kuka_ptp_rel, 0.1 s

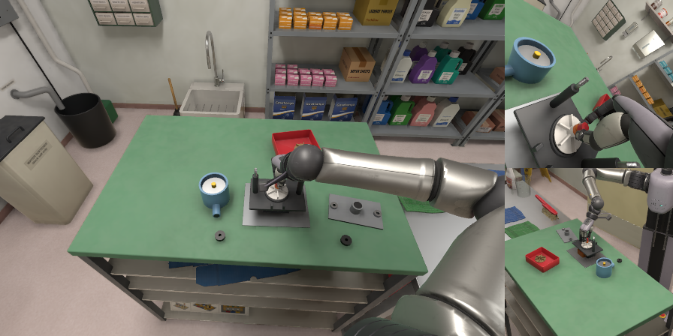R joints 112 77 57 122 -127 -58 67, 479 -250 105, 2 0 -100, 99 -15 2, 2, tips 11 28 105, 13 47 106, 6 38 53, -8 36 47. Torso joints 828. Base. Head -22 48. Camera 118 -30 619, 62 -25 -74, -38 -93 0

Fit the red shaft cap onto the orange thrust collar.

PTP_REL {A1 -0.02, A2 -0.05, A3 -0.04, A4 -0.13, A5 0.04, A6 0.09, A7 -0.05}
GRIP(0.0)
